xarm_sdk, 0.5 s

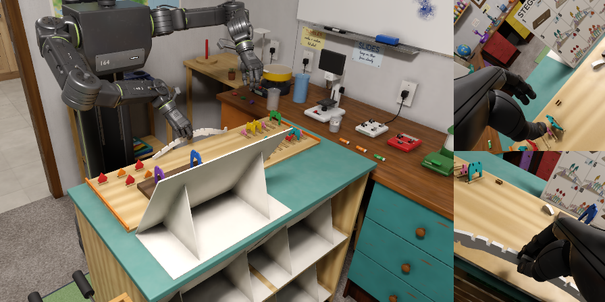R 399 114 60, 0 34 -94, 100 1 0, 1, tips 13 31 105, 20 45 106, 5 46 105, -8 34 55, -18 33 50. L 509 300 253, 4 3 -100, -98 20 -4, 35, tips 13 -15 104, 20 -63 105, 5 -63 105, -8 -34 56, -18 -33 50. Base. Camera 1406 -574 721, -65 57 -51, 64 77 4
right.set_servo_cartesian([398.6, 113.7, 59.8, -180.0, -19.9, 90.5])
right.set_gripper_position(15)
right.move_thumb(12.5, 31.1, 104.7)
right.move_index(20.1, 44.6, 106.2)
right.move_middle(5.3, 45.6, 105.3)
right.move_ring(-8.3, 33.7, 54.5)
right.move_little(-18.0, 33.0, 49.5)
left.set_servo_cartesian([508.8, 299.6, 253.3, -178.0, 1.9, -101.7])
left.set_gripper_position(367)
left.move_thumb(12.5, -15.5, 104.4)
left.move_index(20.0, -62.9, 105.3)
left.move_middle(5.3, -62.9, 105.1)
left.move_ring(-8.2, -33.6, 55.8)
left.move_little(-18.0, -33.0, 50.4)
base.move(0.0, 0.0, 0.0)

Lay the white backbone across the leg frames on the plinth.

right.set_servo_cartesian([423.8, 83.4, 126.4, -179.6, -19.5, 112.0])
right.set_gripper_position(4)
right.move_thumb(14.4, 43.8, 100.0)
right.move_index(18.1, 36.4, 103.0)
right.move_middle(4.4, 39.7, 102.4)
right.move_ring(-8.3, 33.6, 51.0)
right.move_little(-17.2, 33.0, 46.1)
left.set_servo_cartesian([487.2, 188.1, 298.1, -175.1, 8.9, -134.4])
left.set_gripper_position(370)
left.move_thumb(12.5, -15.7, 104.5)
left.move_index(19.6, -63.1, 105.3)
left.move_middle(5.4, -62.1, 105.1)
left.move_ring(-8.2, -33.7, 56.0)
left.move_little(-17.9, -33.0, 50.4)
base.move(0.1, -0.2, 0.0)
